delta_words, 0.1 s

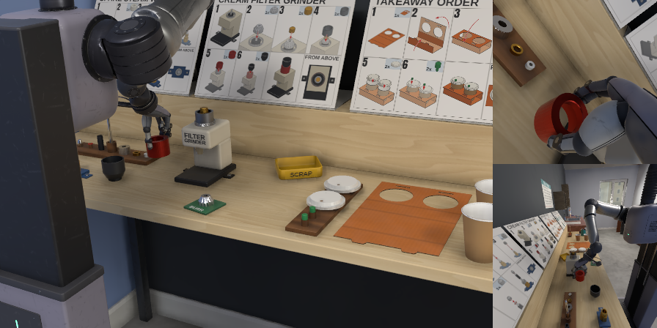R -254 516 1582, 0 100 0, 44 0 90, 52, tips 13 7 104, 20 72 105, 5 71 105, -9 36 47. Base. Camera 603, -2 35 94, 100 5 0

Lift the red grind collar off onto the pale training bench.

R left 10 down 36 near 3 cw 3 close 14t502534492i499483498m500484496r500500500 B500500500
